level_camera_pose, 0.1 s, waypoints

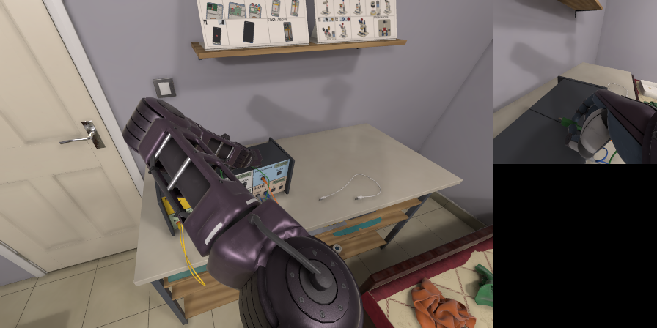R 2 477 607, -27 81 52, 89 0 46, 0, tips 15 30 91, 16 46 92, 5 38 53, -8 35 48, -18 34 44. Base. Head -66 39. Camera 1504, 0 63 78, 100 0 0
R500619402473581552589500546000t500500500i500500500m500500500r500500500l500500500 B500500500 E500500

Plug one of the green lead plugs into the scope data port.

R505618391473583549588501547000t503520487i504482487l500501499 E501500
